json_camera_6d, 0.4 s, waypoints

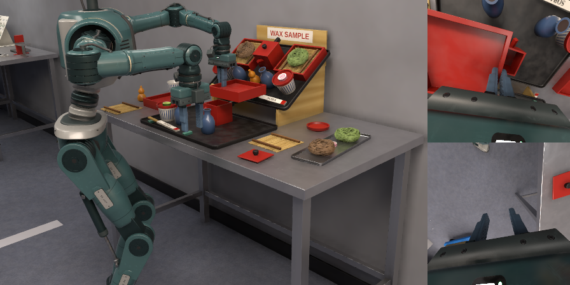R -63 -50 1469, 4 94 33, 76 -24 61, 44. L 35 -235 1985, 3 94 34, -71 -22 67, 6. Base. Camera 606, -3 -94 -33
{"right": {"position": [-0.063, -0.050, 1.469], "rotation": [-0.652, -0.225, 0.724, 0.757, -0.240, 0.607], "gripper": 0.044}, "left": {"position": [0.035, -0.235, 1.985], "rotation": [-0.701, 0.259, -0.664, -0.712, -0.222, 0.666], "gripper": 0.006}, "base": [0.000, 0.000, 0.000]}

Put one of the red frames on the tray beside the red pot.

{"right": {"position": [-0.063, -0.050, 1.470], "rotation": [-0.650, -0.225, 0.725, 0.759, -0.239, 0.606], "gripper": 0.044}, "left": {"position": [0.070, -0.146, 1.983], "rotation": [-0.757, 0.246, -0.605, -0.652, -0.228, 0.723], "gripper": 0.000}, "base": [0.000, 0.000, 0.000]}
